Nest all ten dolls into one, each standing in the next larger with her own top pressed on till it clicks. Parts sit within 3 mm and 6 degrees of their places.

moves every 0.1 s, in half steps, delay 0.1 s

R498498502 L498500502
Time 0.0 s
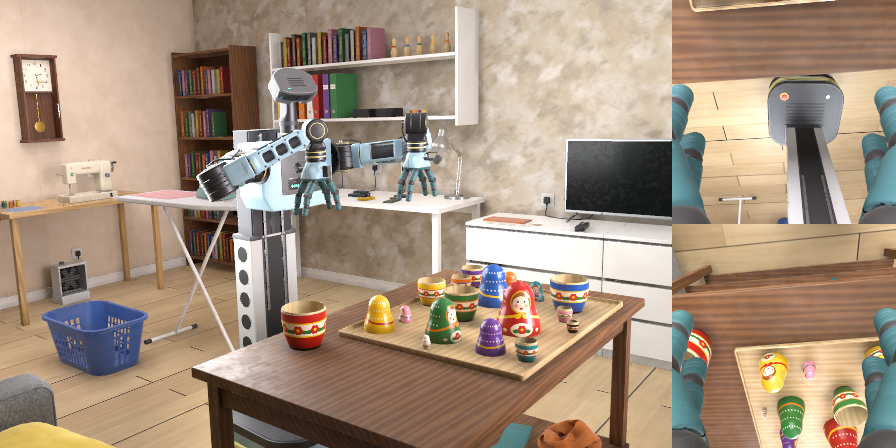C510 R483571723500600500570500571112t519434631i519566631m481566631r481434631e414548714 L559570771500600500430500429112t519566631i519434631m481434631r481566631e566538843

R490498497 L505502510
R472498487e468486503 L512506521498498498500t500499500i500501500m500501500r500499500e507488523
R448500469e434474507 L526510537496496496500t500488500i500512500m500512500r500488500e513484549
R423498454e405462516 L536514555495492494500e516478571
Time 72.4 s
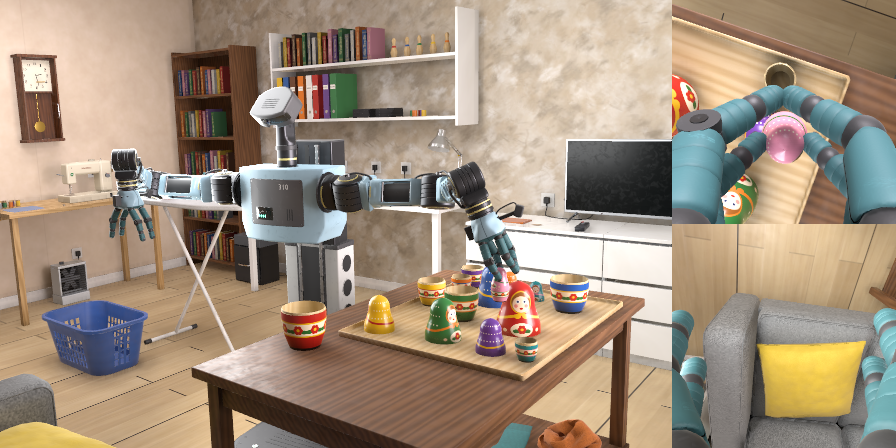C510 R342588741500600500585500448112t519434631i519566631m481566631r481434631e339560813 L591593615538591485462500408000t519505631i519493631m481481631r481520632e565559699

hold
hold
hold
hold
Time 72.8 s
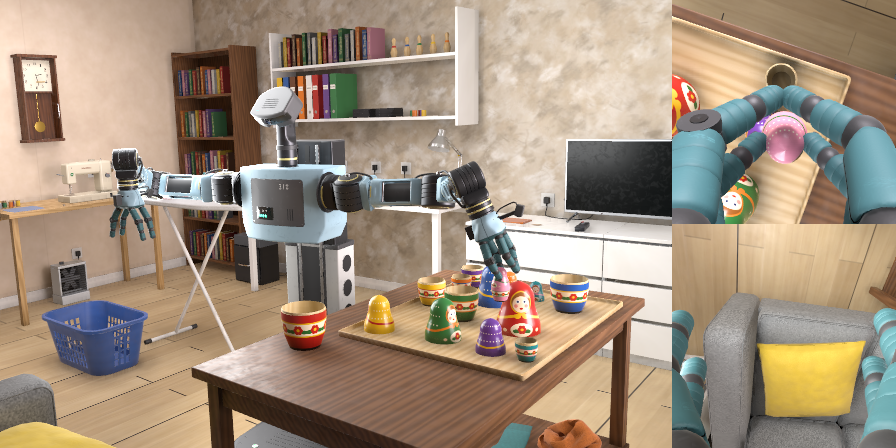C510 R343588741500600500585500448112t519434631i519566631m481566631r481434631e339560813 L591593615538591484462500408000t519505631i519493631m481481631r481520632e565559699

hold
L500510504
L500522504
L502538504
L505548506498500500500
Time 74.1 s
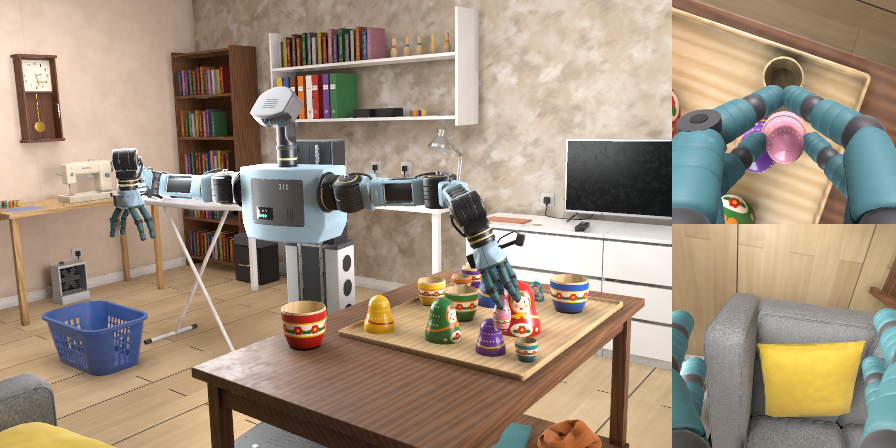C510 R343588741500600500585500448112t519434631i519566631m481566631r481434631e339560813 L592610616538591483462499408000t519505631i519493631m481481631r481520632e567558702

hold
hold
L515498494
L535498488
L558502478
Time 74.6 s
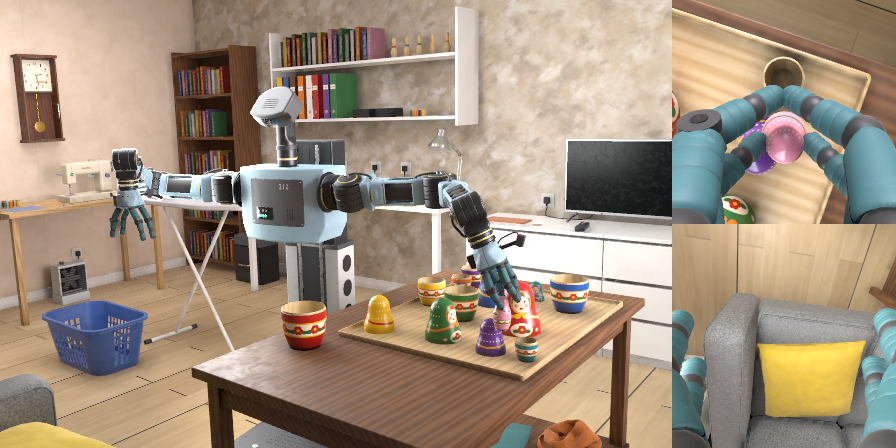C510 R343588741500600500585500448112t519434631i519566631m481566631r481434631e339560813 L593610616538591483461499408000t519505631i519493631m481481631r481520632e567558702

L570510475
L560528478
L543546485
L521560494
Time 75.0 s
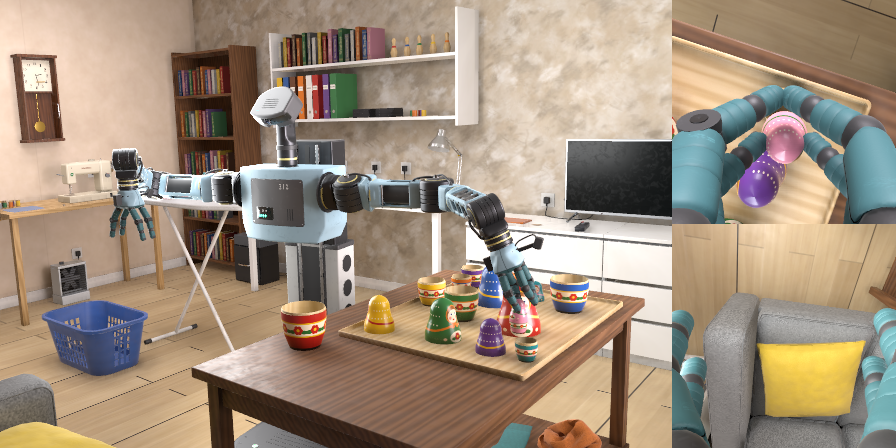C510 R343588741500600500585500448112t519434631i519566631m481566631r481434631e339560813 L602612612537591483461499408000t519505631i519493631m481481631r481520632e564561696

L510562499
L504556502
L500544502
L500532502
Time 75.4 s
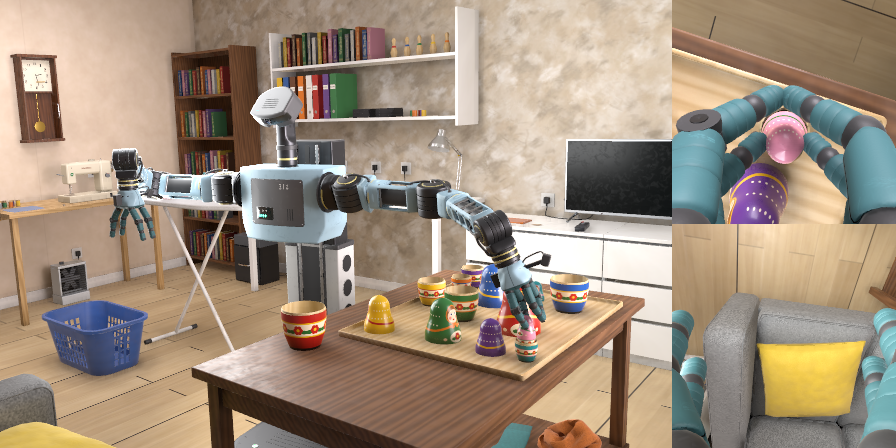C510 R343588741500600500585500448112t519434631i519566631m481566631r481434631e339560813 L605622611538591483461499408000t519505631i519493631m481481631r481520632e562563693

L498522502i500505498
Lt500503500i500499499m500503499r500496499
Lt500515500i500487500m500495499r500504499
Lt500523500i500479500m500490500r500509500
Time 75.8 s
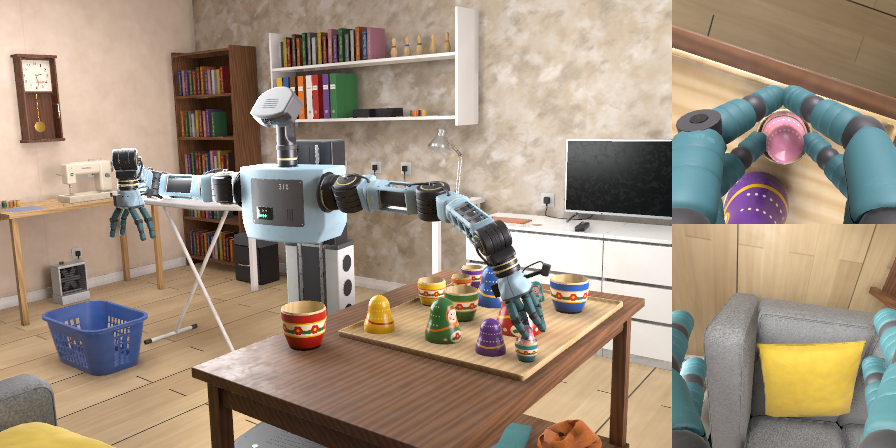C510 R343588741500600500585500448112t519434631i519566631m481566631r481434631e339560813 L605627611538591483461499408000t519506631i519493631m481481631r481520632e561564693

Lt500521500i500479500m500489499r500509499
Lt500512500i500486500m500492500r500507500
Lm500496500
Lr500501500
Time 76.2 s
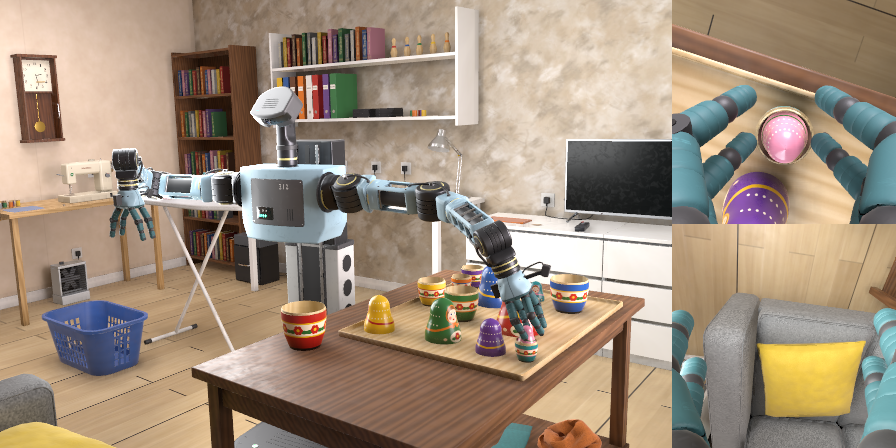C510 R343588741500600500585500448112t519434631i519566631m481566631r481434631e339560813 L605627611538591483461499408040t519529631i519473631m481471631r481529631e561564693

hold
hold
L501482506
L499464510
L501442526500500502500
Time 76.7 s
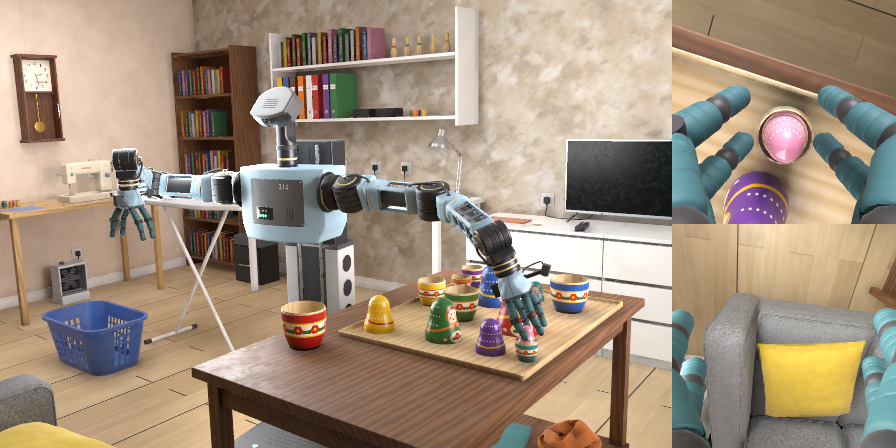C510 R343588741500600500585500448112t519434631i519566631m481566631r481434631e339560813 L605626611538591483461499408043t519529631i519471631m481470631r481530631e561564693

L501428546500500504500t500497500i500503500m500504500r500497500
L502422578503498506500t500496499i500506499m500505499r500495499e547460582
L503424606505498508500t500497500i500503500m500503500r500497500e551458603
L506434630505500510500t500497499i500505499m500505499r500495499
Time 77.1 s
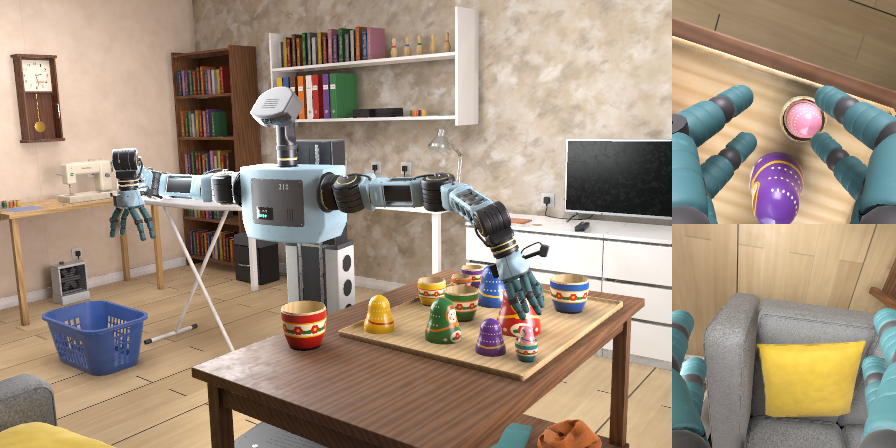C510 R343588741500600500585500448112t519434631i519566631m481566631r481434631e339560813 L605615618537591483462498408037t519526631i519474631m481473631r481527631e566559700

L505446642505500510500t500500501i500499500m500500501r500500501
L506458650505500512500i500499500
L504464652507500511500
L504468648507500511500e507474628
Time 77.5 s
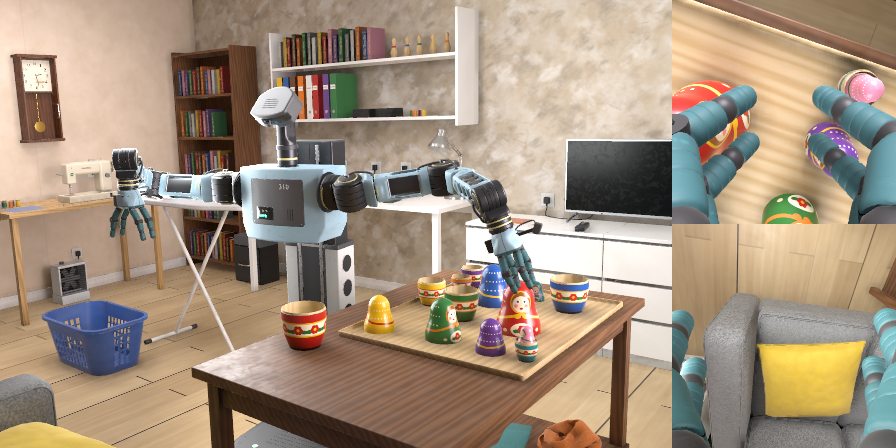C510 R343588741500600500585500448112t519434631i519566631m481566631r481434631e339560813 L606607640533593485461499408036t519526631i519474631m481474631r481526631e573552721

L503474638507498511500e498484619
L504486614507498509500
L503498586
L501502552505500506500
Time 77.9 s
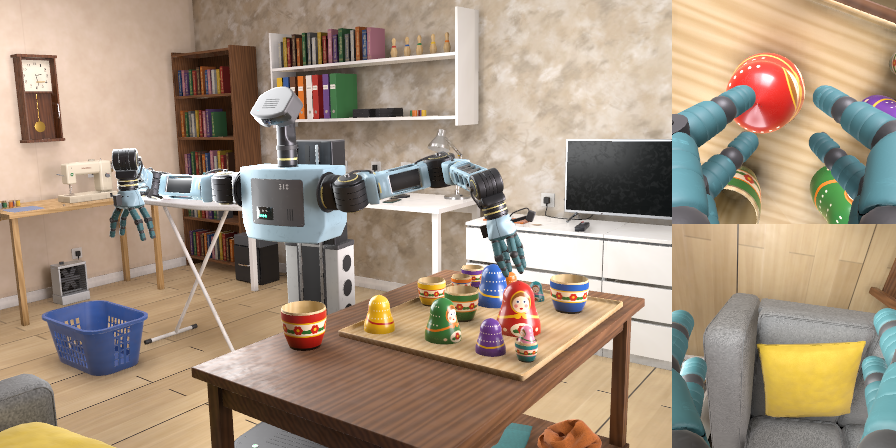C510 R343588742500600500585500448112t519434631i519566631m481566631r481434631e339560813 L606603661529595488462499408036t519526632i519474631m481473632r481526632e574548740

hold
hold
L500500504
hold
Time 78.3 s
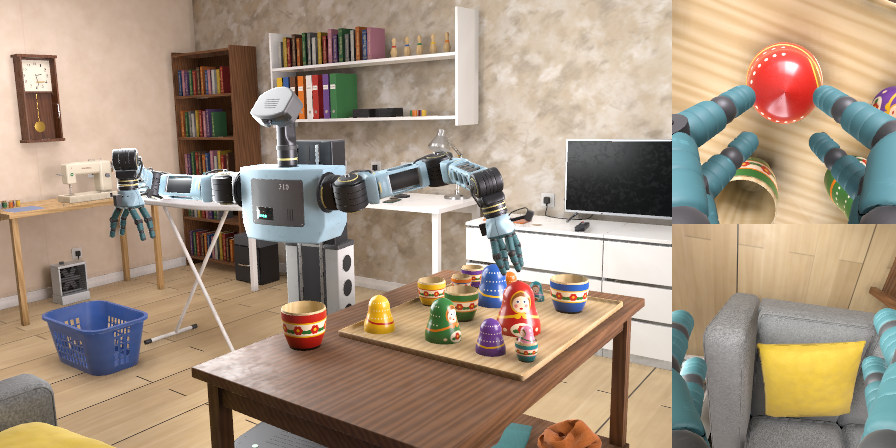C510 R343588741500600500585500448112t519434631i519566631m481566631r481434631e339560813 L606603665527596489462500408036t519526632i519474631m481473632r481526632e573548745

hold
B498500504
B493500517
B486499535
B479499551
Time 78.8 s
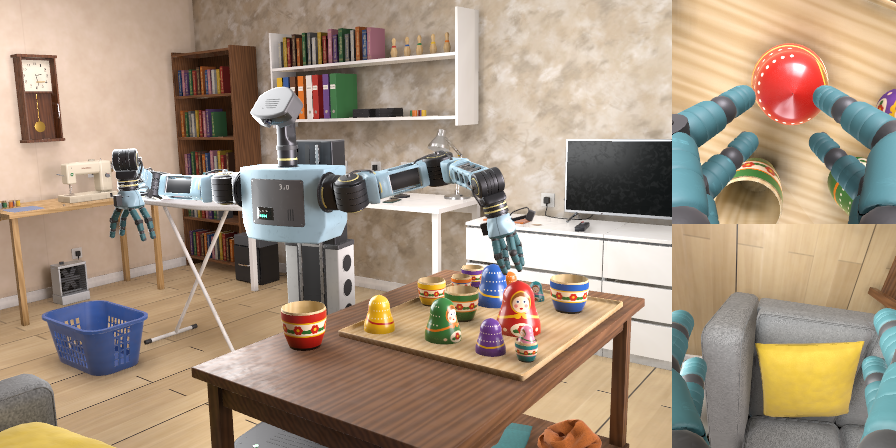C510 R344588740500600500586500449112t519434631i519566631m481566631r481434631e339560811 L609603668527596490463501407036t519526632i519474631m481473632r481526632e574548748

B474498562
B473498566
B474498563
B478499553
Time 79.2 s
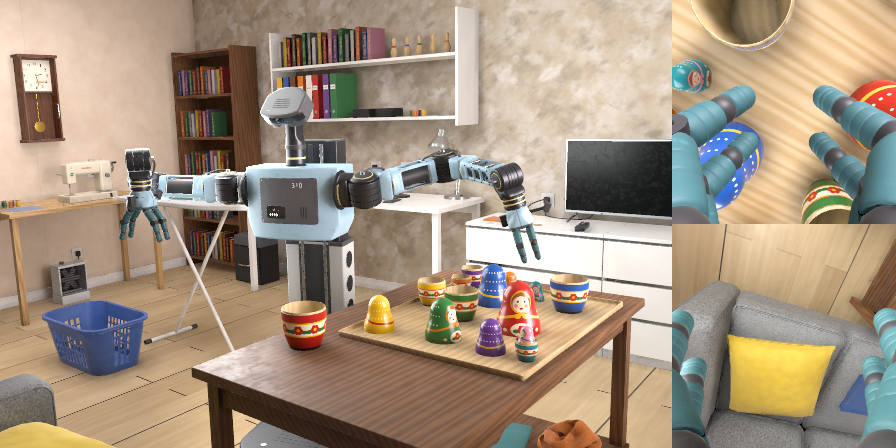C510 R359588728500600500594500466112t519434631i519566631m481566631r481434631e341560796 L633604708528596495482500402036t519526632i519474631m481473632r481526632e584548783

B484499539
B492499521
hold
hold
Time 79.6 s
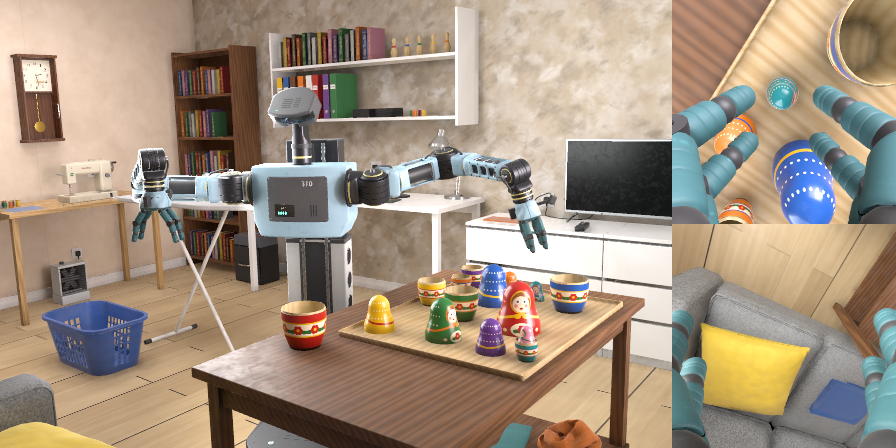C510 R367588724500600500597500475112t519434631i519566631m481566631r481434631e342560790 L641604730529596497491500400036t519526632i519474631m481473632r481526632e585548796

hold
hold
hold
L500514504
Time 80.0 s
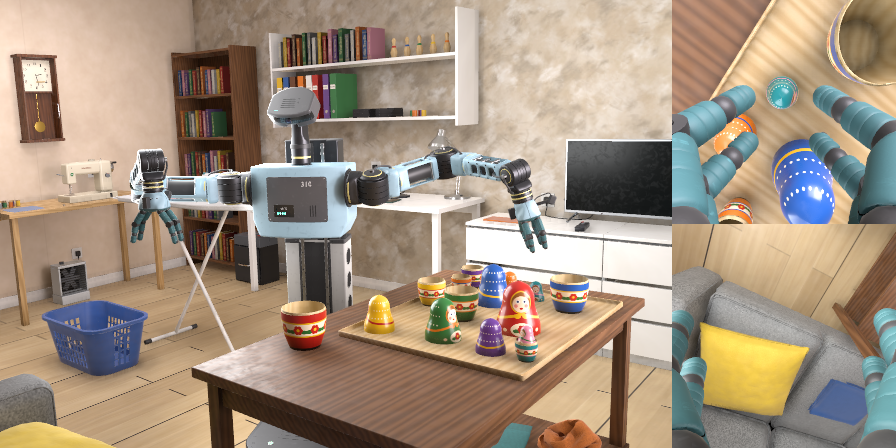C510 R366588723500600500597500475112t519434631i519566631m481566631r481434631e342560790 L641603729529596498491500400036t519526632i519474631m481473632r481526632e585548795

L498532502
L498558502
L498574504
L501576506
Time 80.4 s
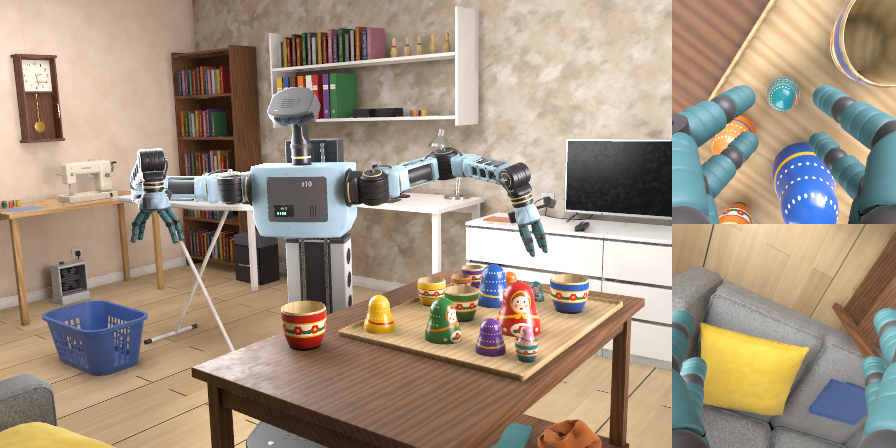C510 R366588723500600500597500475112t519434631i519566631m481566631r481434631e342560790 L641608729529596498491500400036t519526632i519474631m481473632r481526632e585549795

L501566506e504520500
L498544504e502516502
hold
hold
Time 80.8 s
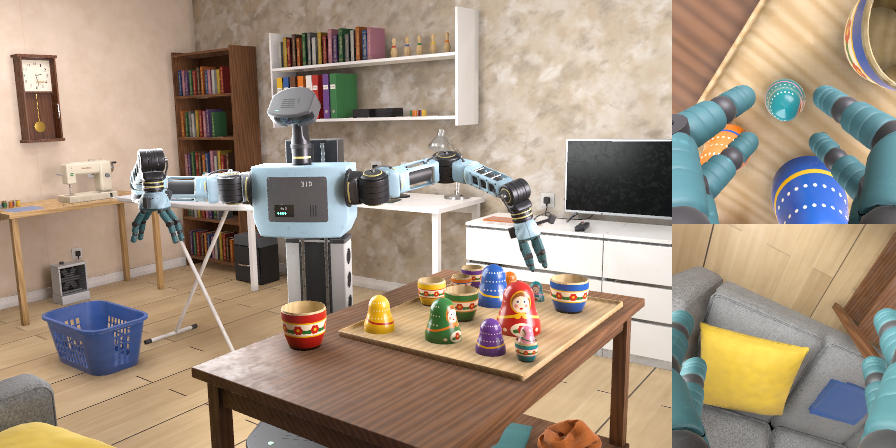C510 R366588723500600500597500475112t519434631i519566631m481566631r481434631e342560790 L641619730529596498491500400036t519526632i519474631m481473632r481526632e586551795

hold
hold
L500520500
L500542500
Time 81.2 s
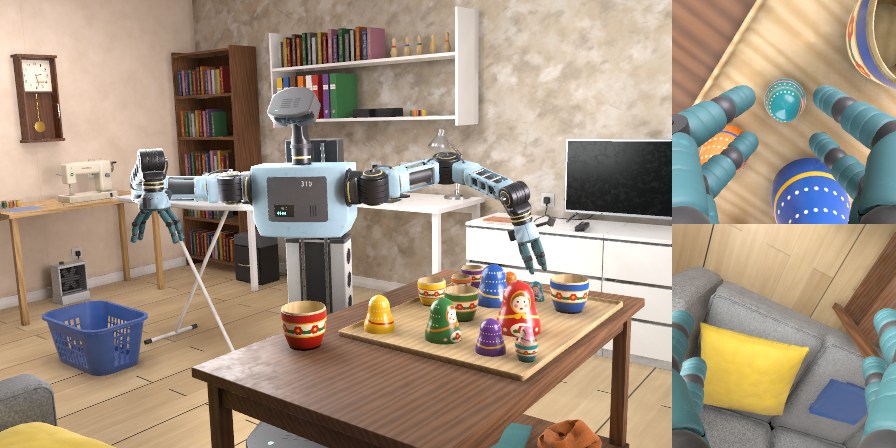C510 R366588723500600500597500475112t519434631i519566631m481566631r481434631e342560790 L641620730529596497491500400036t519526632i519474631m481473632r481526632e586552795

L500566500
L500576500
L500568500
L500554502
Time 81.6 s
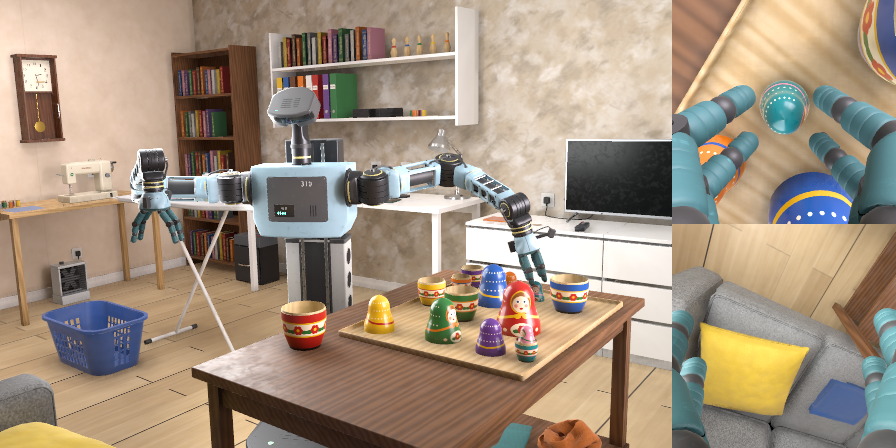C510 R366588723500600500597500475112t519434631i519566631m481566631r481434631e342560790 L641630729529596498491500400036t519526632i519474631m481473632r481526632e587553793

L498532502
hold
hold
Lt500494499i500504500m500506499r500494499
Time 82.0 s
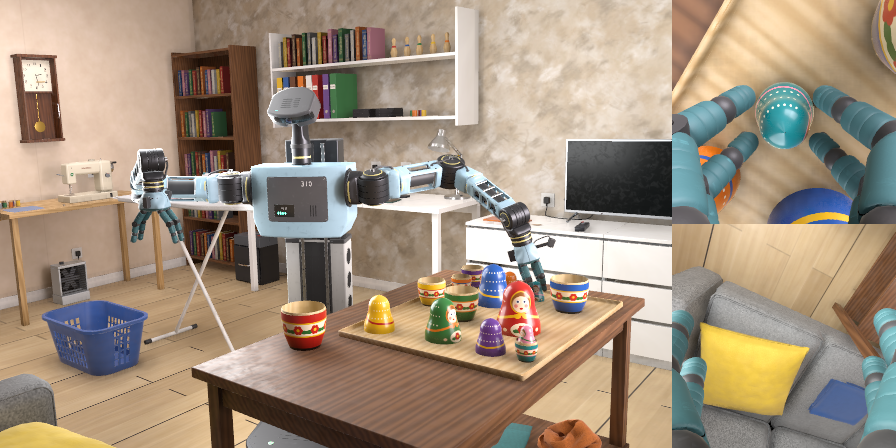C510 R366588723500600500597500475112t519434631i519566631m481566631r481434631e342560790 L641635729529596498491500400036t519526632i519474631m481473632r481526632e588555792

hold
Lt500494500m500506500r500494500
Lt500495500i500504500m500505500r500495500
Lt500495500i500504500m500505500r500495500
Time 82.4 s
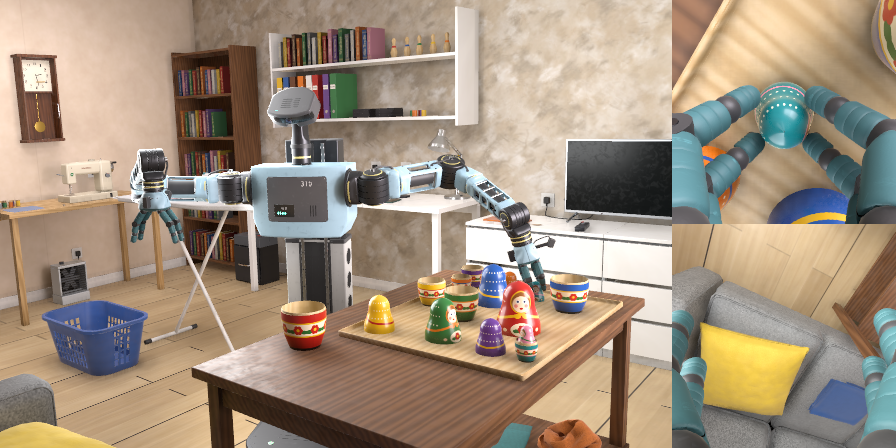C510 R366588723500600500597500475112t519434631i519566631m481566631r481434631e342560790 L641635729529596498491500400027t519520631i519477631m481479631r481521631e588555792

Lt500495500i500504500m500505500r500495500
Lt500495500i500504500m500505500r500495500
Lt500499500i500504500m500501500r500495500
Lt500501500i500504501r500499500
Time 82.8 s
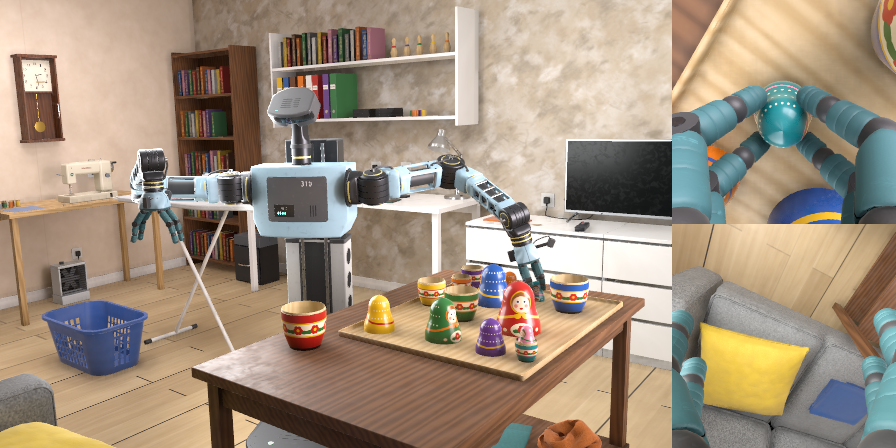C510 R366588723500600500597500475112t519434631i519566631m481566631r481434631e342560790 L641635729529596498491500400017t519515631i519482631m481483632r481516631e588555792

Li500504501r500501500
Lt500497499i500502500m500504499r500496499
Lt500492498i500505497m500509497r500491497
Lt500490497i500509496m500512496r500487495
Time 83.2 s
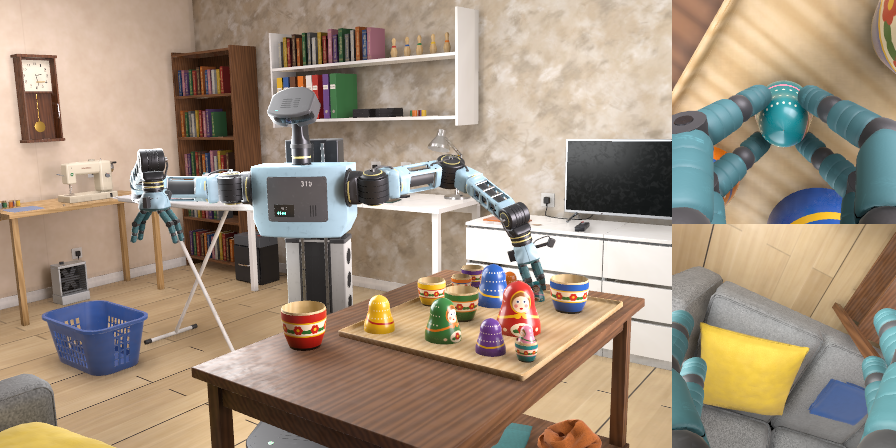C510 R366588723500600500597500475112t519434631i519566631m481566631r481434631e342560790 L641635729529596498491500400016t519516631i519484632m481483631r481516631e588555792

Li500510496
Li500511496m500512496r500488496
L500496502e500508502
L502490502m500513495r500487495
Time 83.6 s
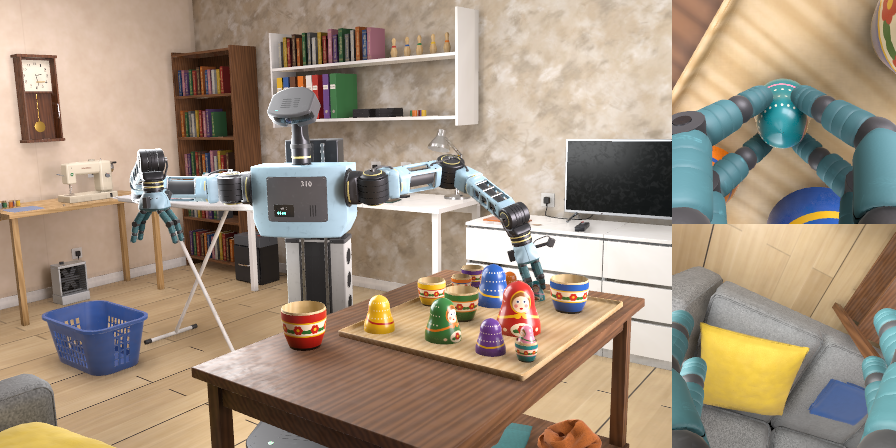C510 R366588723500600500597500475112t519434631i519566631m481566631r481434631e342560790 L641635729529596498491500400011t519512630i519485631m481485631r481514631e588555792

L502478500t499494497i500511495
L504464500i500510496
L512442495
L527418489500498500500
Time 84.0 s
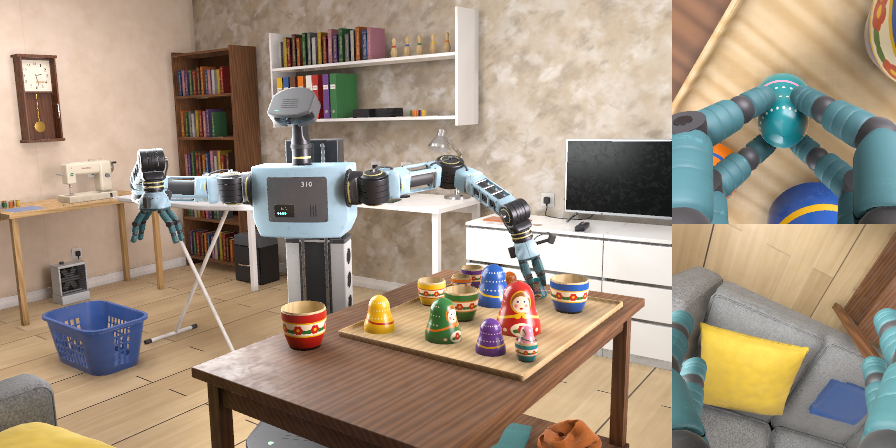C510 R366588723500600500597500475112t519434631i519566631m481566631r481434631e342560790 L641631729529596497491500400009t519512630i519487630m481487630r481512630e588555792

L544400481500496500500
L559392472500494500500m500509496e514492460
L569392467500492500500e518494444
L573396464e519496434
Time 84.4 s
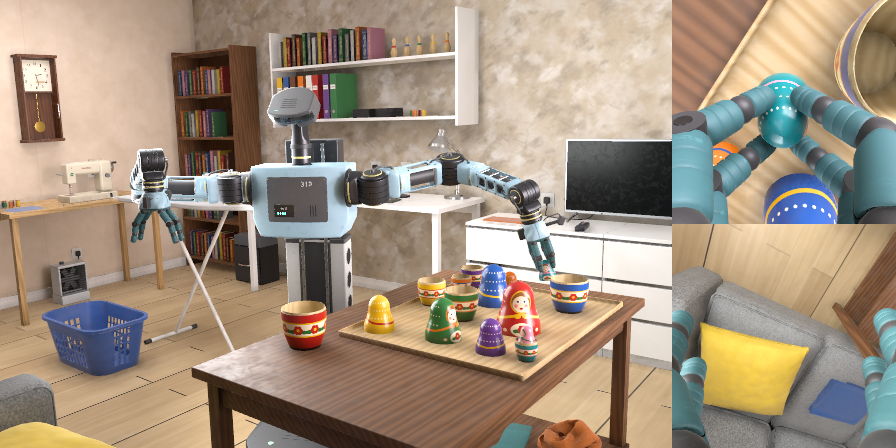C510 R366588723500600500597500475112t519434631i519566631m481566631r481434631e342560790 L648616726529596498493500400009t519512630i519487630m481487630r481512630e589552790

L565410469500494498500e517496434
L552430476500494498500
L535452484
hold
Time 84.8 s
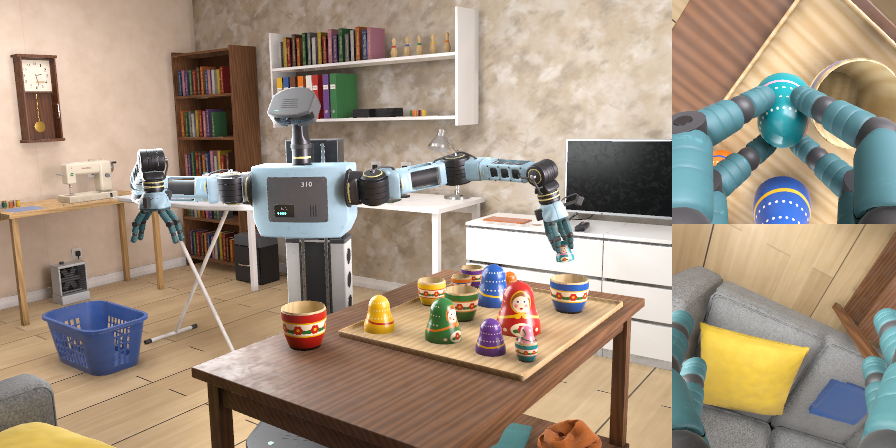C510 R366588723500600500597500475112t519434631i519566631m481566631r481434631e342560790 L658603721528596499496500400009t519512630i519487630m481487630r481512630e592552780

L508488497
hold
hold
hold
B501500499
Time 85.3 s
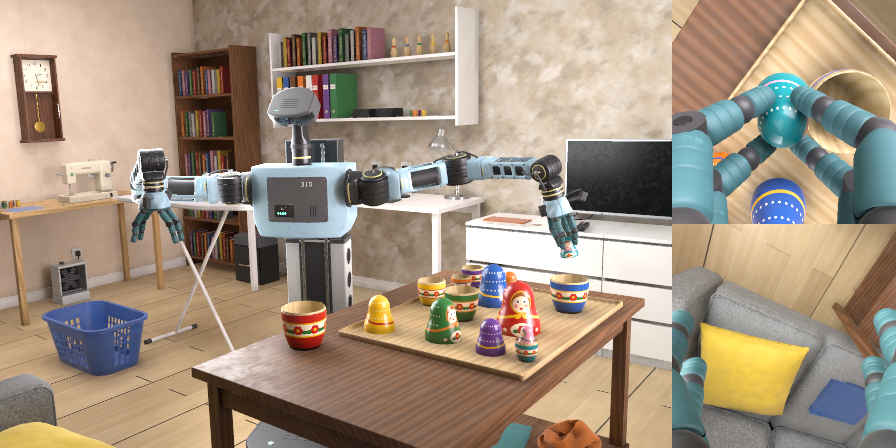C510 R366588723500600500597500475112t519434631i519566631m481566631r481434631e342560790 L660601720529596499497500400009t519512630i519487630m481487630r481512630e592552776

B506500489
B514499472
B523498454
B529497444
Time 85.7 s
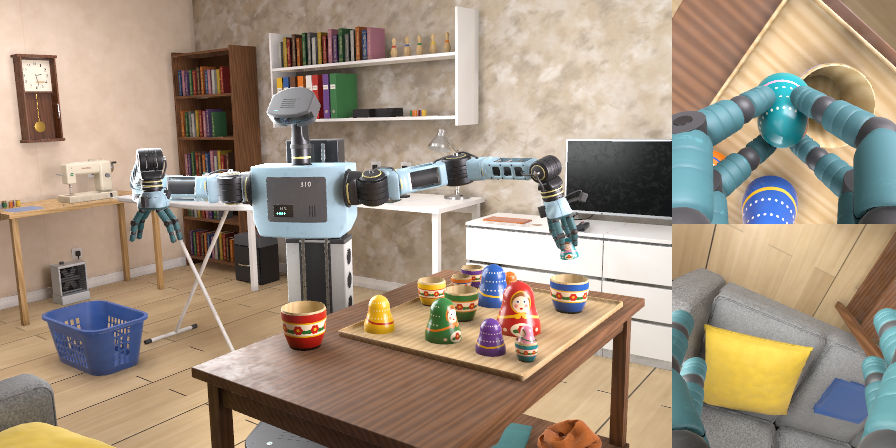C510 R364588725500600500596500472112t519434631i519566631m481566631r481434631e341560792 L657601712529596498494500400009t519512630i519487630m481487630r481512630e591552770

B531497441
B527497448
B519498462
B509499480
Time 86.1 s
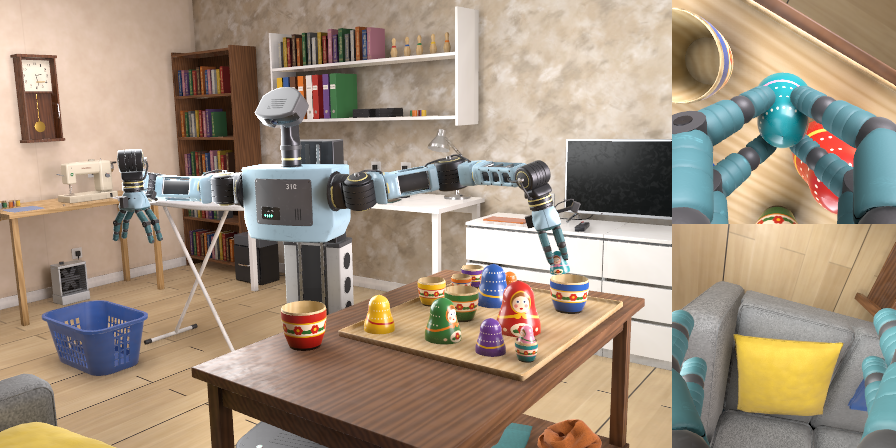C510 R348589731500600500590500457112t519434631i519566631m481566631r481434631e338560802 L636601671529596494478501402009t519512630i519487630m481488630r481512630e580552740

Li500510496m500508498 B507501486
B513502475
B522504456
B528504443
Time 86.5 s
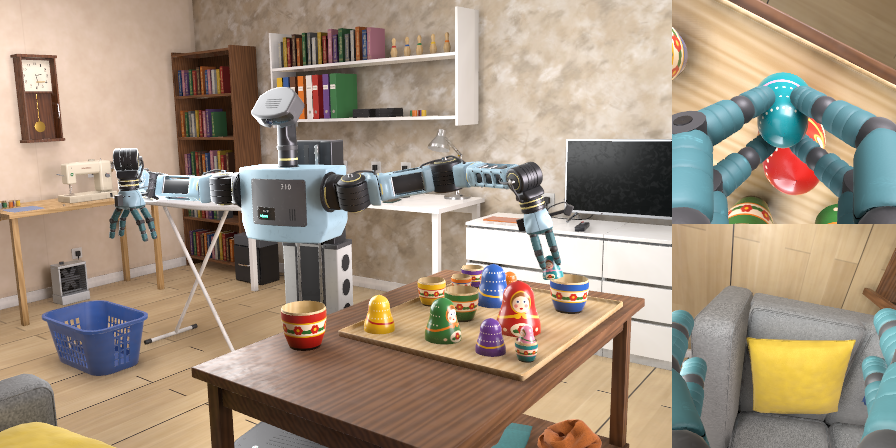C510 R344587736500600500587500451112t519434631i519566631m481566631r481434631e337560806 L628600659528596491472499404009t519512630i519487630m481487630r481512630e575552729

B530504441
L496496500500500500500 B528503447
B520503460
B510502479
